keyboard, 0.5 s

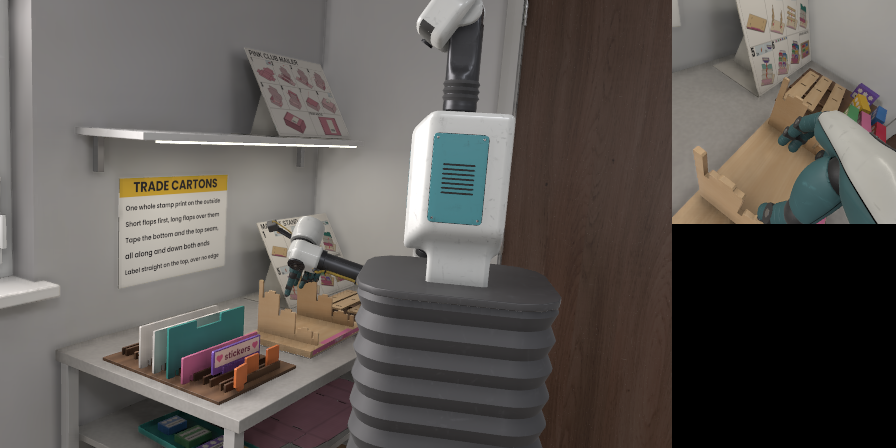R -90 424 1636, -28 95 16, 30 -8 95, 68, tips 15 5 124, 24 88 126, 6 89 125, -10 40 66, -22 40 59. Base. Camera 575, 1 15 99, 100 -6 0

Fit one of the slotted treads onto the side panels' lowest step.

> r33 w60 i1 q19 l7 z11 middle 0 1 0
